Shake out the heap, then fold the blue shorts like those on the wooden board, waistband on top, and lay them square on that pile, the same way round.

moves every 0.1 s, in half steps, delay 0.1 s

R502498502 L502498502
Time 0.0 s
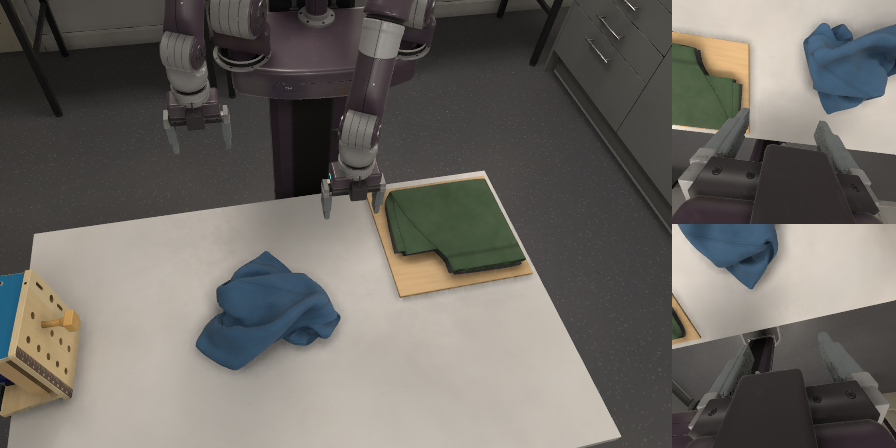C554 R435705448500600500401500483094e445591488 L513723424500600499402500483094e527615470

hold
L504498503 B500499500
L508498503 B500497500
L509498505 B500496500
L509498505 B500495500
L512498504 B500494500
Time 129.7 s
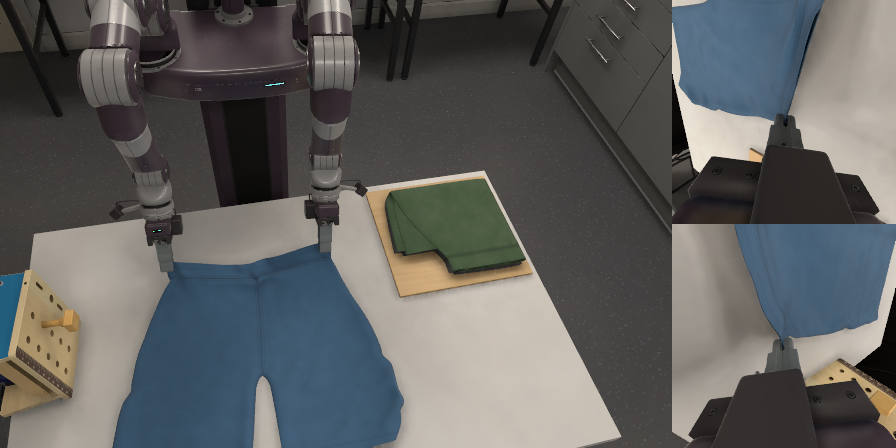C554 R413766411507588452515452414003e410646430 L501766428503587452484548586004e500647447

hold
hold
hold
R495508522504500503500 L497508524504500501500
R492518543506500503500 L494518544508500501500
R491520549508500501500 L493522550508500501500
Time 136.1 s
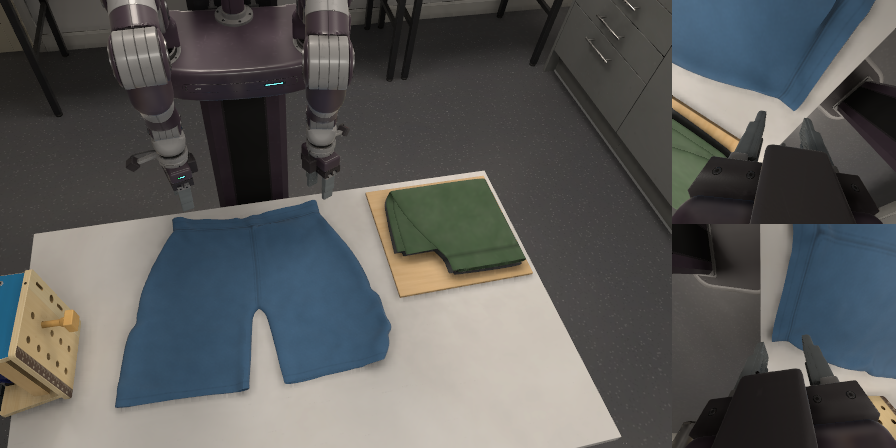C554 R416761457502600492551492414050e425638437 L497767474501599487431510572050e499649450

R530480502502476502500 L506494501499462504500
R530482502502476500500 L506494501499462504500
R530482502504478501500 L506494503499464504500
R530480502504478501500 L506494503499464504500
R530480502502476500500 L508496503499464504500
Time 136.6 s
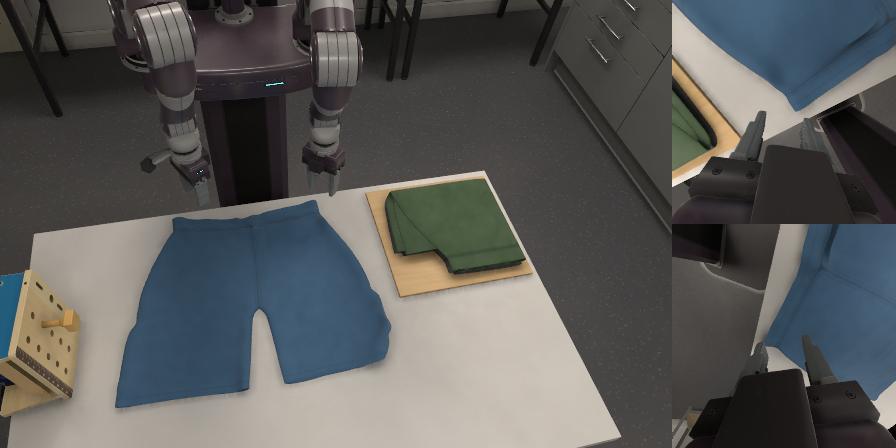C554 R426756457501600496570496429050e434631443 L499766474501599487409506540050e502648450

R530482502502476500500 L508496503499462504500
R530482502502476500500 L506494503499462504500
R530482502504478501500 L506494503500462502500
R530480502504478503500 L506494501500462502500
R530480500502478502500 L506494501499462504500
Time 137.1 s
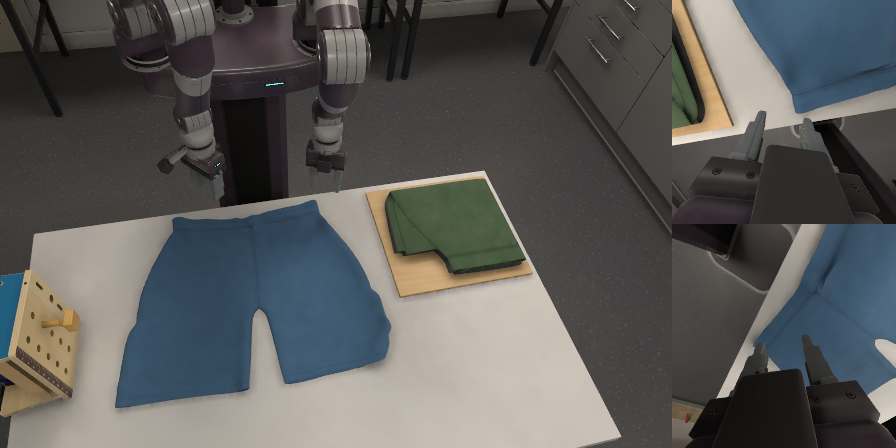C554 R434751458501600498584499445050e441624449 L501765475502599488400503505050e504646451

R528482500502476500500 L506494503499464504500
R528482500502478500500 L506494503499466504500
R516488502502486500500e506488513 L504496503500478502500e509502491
hold
hold
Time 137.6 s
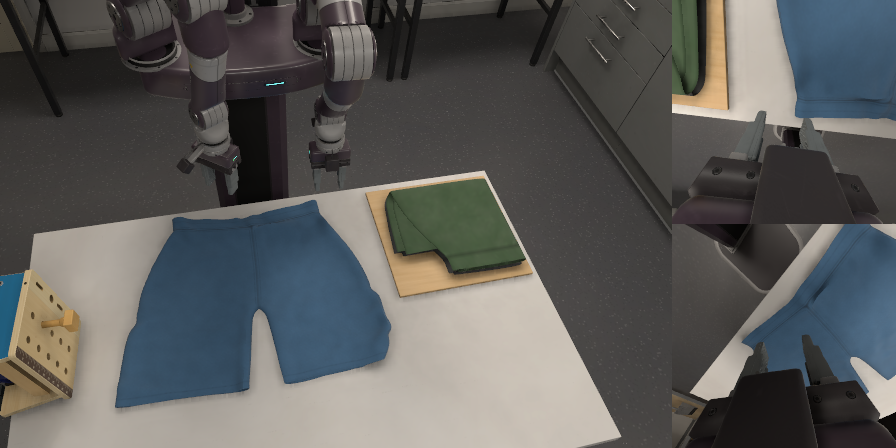C554 R440747458500600500591500459050e443620454 L503764475502599488402500481050e507646450

hold
hold
R500498502
R510498503500498500500 L506488487498500500500
R528498504500492500500 L516472460494498499500
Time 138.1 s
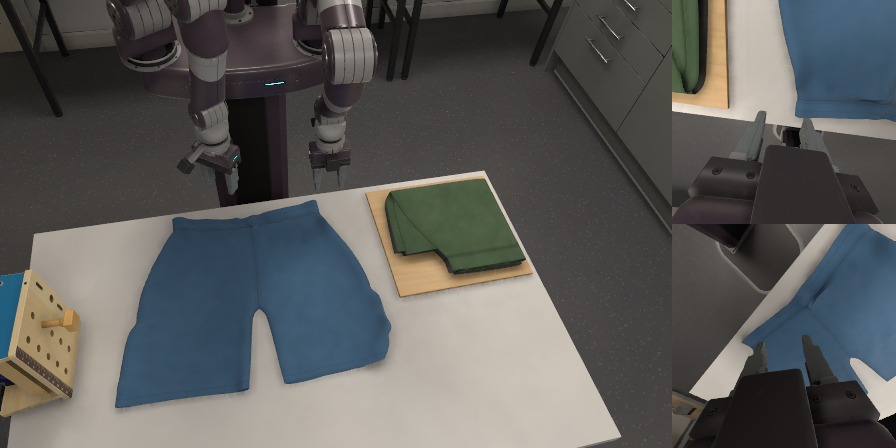C554 R441747458500600500592500460050e444620454 L504762472502599487402500481050e508645450

R542498506500486500500 L522462441492496499500
R545498508500484500500 L525460435492494499500
R543498508500484500500 L528462433492494497500
R543498508500486498500 L526464431492494497500
R543498508500486498500 L526466427492494499500
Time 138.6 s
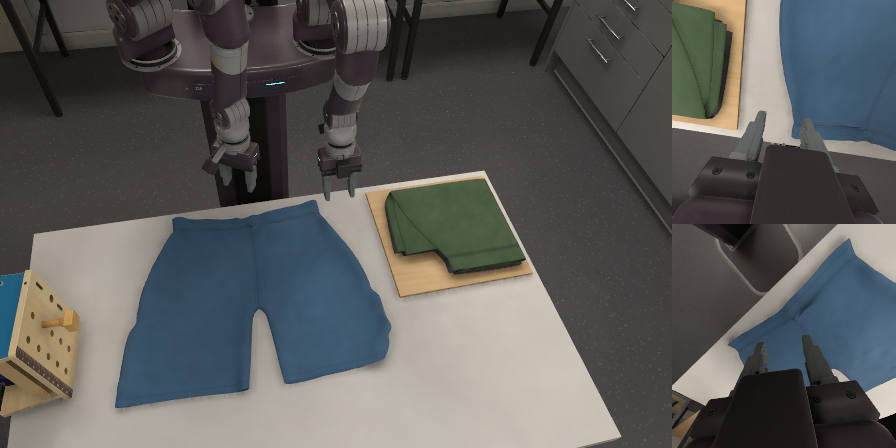C554 R454747460500600500596500473050e451619461 L511752454505598480403500476050e511629454

R544498506500486500500 L528470427492494499500
R544498506500486500500 L529474425490496497500
R546496506500484500500 L529478421488498496500
R543496508500484500500 L529478421486498496500
R543498508498486498500 L529478421484498496500
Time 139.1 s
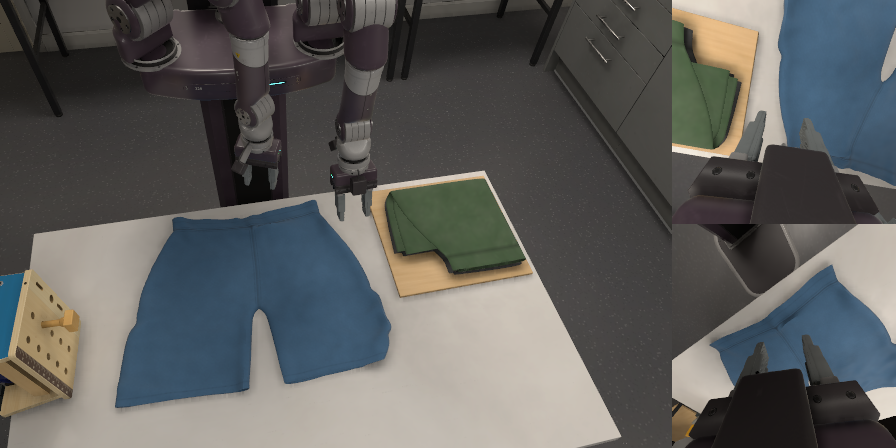C554 R466747461500600500599501487050e456620467 L519746433508595471404500473050e513622456

R543498508498486498500 L529478419485498494500
R543498508500486500500 L530480417487498494500
R543498508500486500500 L530482417486498496500
R543498508500484498500 L530480415486498496500
R543496508500484498500 L530482415486498496500
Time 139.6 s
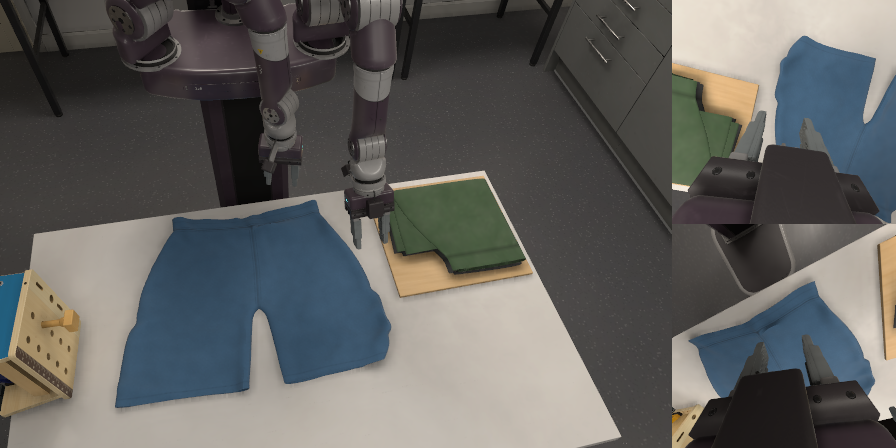C554 R477747463500600500600500499050e461621471 L527742413512591461404500472050e514623455

R544496506500486500500 L532484414484498496500
R544498506500486500500 L533486412484498496500
R543498508500486498500 L533486408484498496500
R543496508500486498500 L533488408485498494500
R543498508500486500500 L533492408487498494500
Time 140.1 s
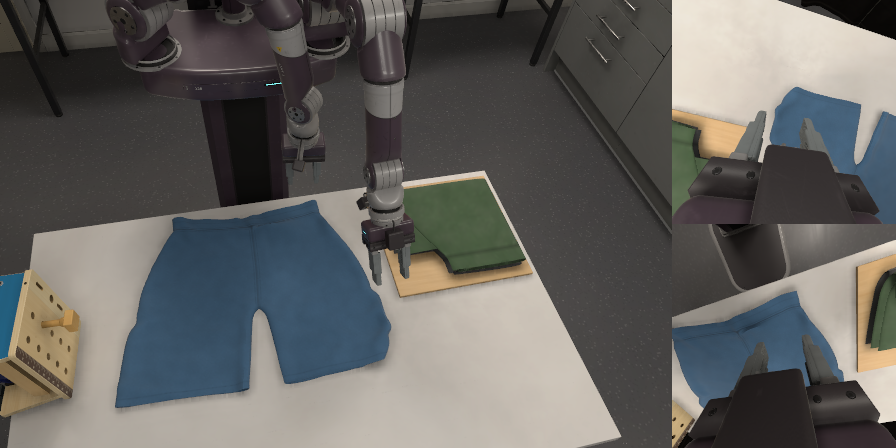C554 R490746465500600500599500513050e465623475 L537738388516585450405500470050e517630450

R533498507500488500500 L524494429488498496500
R514498504 L511496465
R502496502
hold
hold
